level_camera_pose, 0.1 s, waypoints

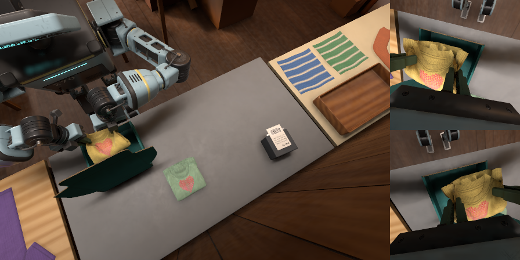R -418 753 214, 18 98 12, 85 -22 48, 7. L -318 753 268, -18 98 -11, 85 21 49, 8. Base. Camera 956, 2 94 34, 100 -2 0
R396688303518598512585478548007 L421688317482598489585521549008 B500500500

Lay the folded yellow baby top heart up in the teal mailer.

R396690301519598511585478549006 L421690315482598489585521549005
